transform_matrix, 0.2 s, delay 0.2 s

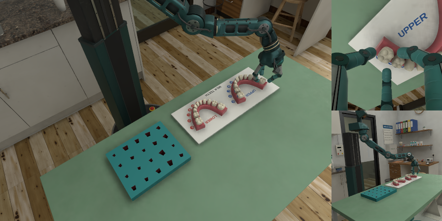R 627 221 66, 0 0 -100, -100 2 0, 42, tips 0 -29 152, 25 15 152, -25 15 153. Base. Camera 702 -605 776, -39 48 -78, 83 56 -7
matrix: -0.020 -1.000 -0.002 0.627 -1.000 0.020 0.003 0.221 -0.003 0.002 -1.000 0.066; gripper: 0.042; thumb: 0.000 -0.029 0.152; index: 0.025 0.015 0.152; middle: -0.025 0.015 0.153
base: 0.000 0.000 0.000

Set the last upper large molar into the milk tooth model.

matrix: 0.013 -1.000 -0.011 0.597 -1.000 -0.013 -0.021 0.235 0.021 0.011 -1.000 0.102; gripper: 0.062; thumb: 0.000 -0.041 0.152; index: 0.036 0.020 0.152; middle: -0.035 0.020 0.153
